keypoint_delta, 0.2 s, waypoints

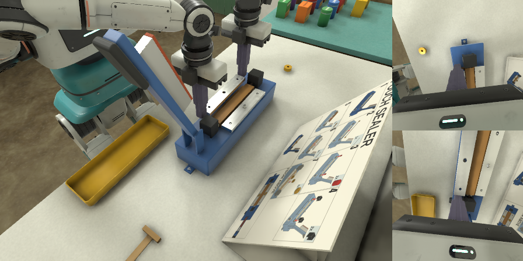R -16 475 484, 0 100 -1, 79 0 -61, 0. L 115 475 653, 1 100 1, 79 0 -61, 0. Camera 1385, -5 75 66, 100 6 0

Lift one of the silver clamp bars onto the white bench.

R501487502499500506506500500 L499487498501501495494501500
